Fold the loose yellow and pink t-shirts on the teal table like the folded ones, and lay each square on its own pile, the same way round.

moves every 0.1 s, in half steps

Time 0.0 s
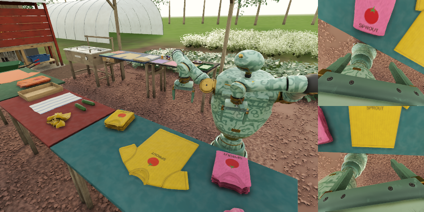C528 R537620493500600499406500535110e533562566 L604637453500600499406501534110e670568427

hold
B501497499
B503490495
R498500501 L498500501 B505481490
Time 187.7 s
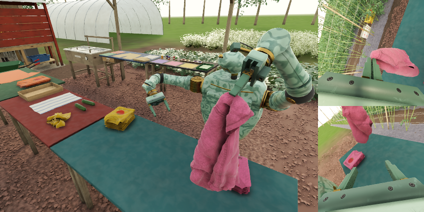C528 R503625462540547421408520466081e499609575 L554553362437562452530576558002e639568404

hold
hold
hold
R508500492498502501500
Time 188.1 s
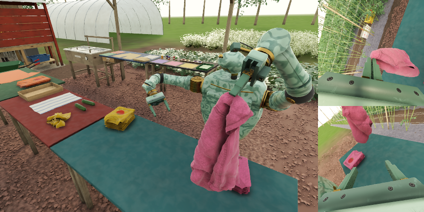C528 R503625462540547421408520466081e499609575 L554553362437562452530576558002e639568404

R517500482495506503500
R529500471493510504500
R538502461490514506497
R544504452490516508500
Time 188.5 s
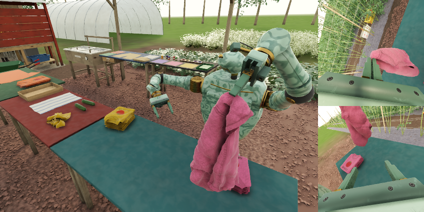C528 R509625456532545417405516472078e498609573 L554553362437562452530576558002e639568404

R550502447489518509500
R552500446487520509500
R552500448488520507497
R553502448490520506500
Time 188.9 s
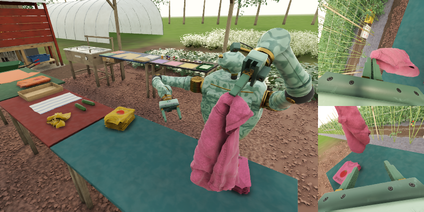C528 R519626444517539410402508484075e494610564 L554553362437562452530576558002e639568404

R552502446490520508500
R550500445490522508500
R550498445488522505496e486526391
R550498445488522505500e493528382
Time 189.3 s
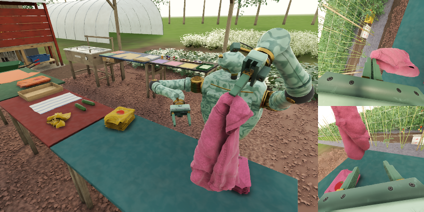C528 R530627432502533406400502499071e489615544 L554553362437562452530576558002e639568404

R552498446488522505500e506534371
R552500446489522503500e516538372
R552502448489522503497
R551502450488524505500
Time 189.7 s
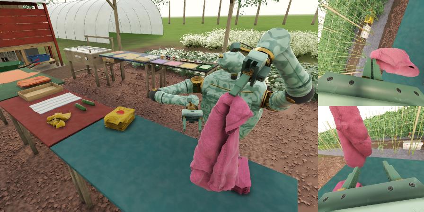C528 R542627420485525404401500515068e493623516 L554553362437562452530576558002e639568404

R551502450490524506500
R551502450491524504500e570540386
R551500450491526504495e580540395
R553500450488526505500e590542406
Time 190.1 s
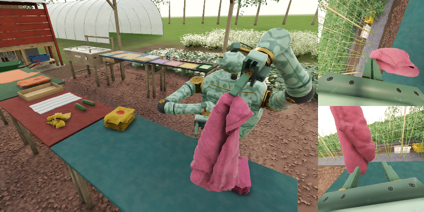C528 R553627409467517407406499533063e507632492 L554553362437562452530576558002e639568404

R552502452488526505500e594542420
R547502457488524505500e588534435
R541500463490520506500e578522449
R531500471493516504500e559512464
